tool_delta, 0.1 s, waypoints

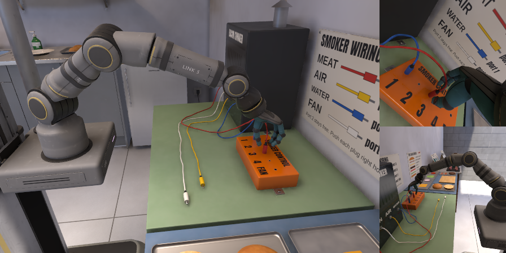R 210 372 607, 0 100 0, 99 0 11, 26, tips 13 19 104, 20 58 105, 5 58 105. Base. Camera 456, -1 46 89, 100 3 0

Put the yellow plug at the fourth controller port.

R481486465500501501501t500500500i500501500m500500500 B500500500
